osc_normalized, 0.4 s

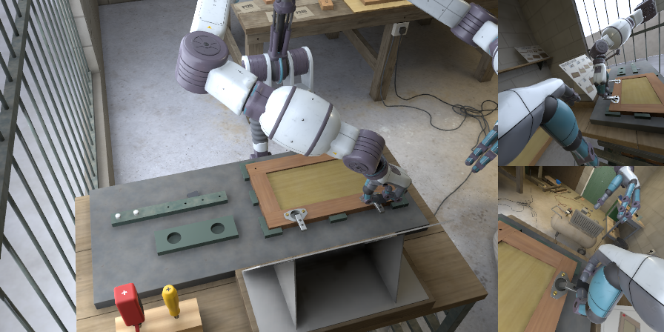R 721 44 87, 0 -7 -100, 9 99 -7, 7, tips 24 38 133, 27 74 135, 9 56 79. L 713 319 190, -4 -42 -91, -55 76 -33, 119, tips 21 14 152, 30 -130 154, 6 -130 154. Base. Camera 1407 -522 1078, -67 18 -72, 26 96 0

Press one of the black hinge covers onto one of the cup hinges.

[0.007, 0.007, -0.039, -0.010, 0.000, 0.005, 1.00, 0.000, 0.000, 0.000, 0.000, 0.000, 0.000, 0.000, 0.000, 0.000, 0.000, 0.000, 0.000, 0.000, 0.000, 0.000, -1.00, 0.000, 0.000, 0.000, 0.000, 0.000, 0.000, 0.000, 0.000, 0.000, 0.000, 0.000, 0.000]
